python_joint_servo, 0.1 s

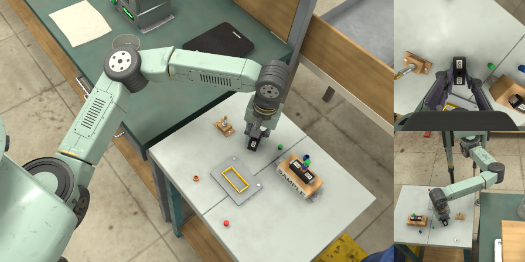R joints -17 106 81 88 74 99 93, 699 -264 32, 0 0 -100, 23 -97 0, 25. Torso joints 588. Base. Camera 181 -420 884, 43 30 -85, 59 -81 1
arm.servo_j([-0.295, 1.857, 1.421, 1.532, 1.286, 1.724, 1.629])
arm.gripper.move(0.025)
torso.move(0.588)
base.move(0.000, 0.000, 0.000)

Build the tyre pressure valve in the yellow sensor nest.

arm.servo_j([-0.308, 1.921, 1.405, 1.602, 1.219, 1.720, 1.248])
arm.gripper.move(0.000)
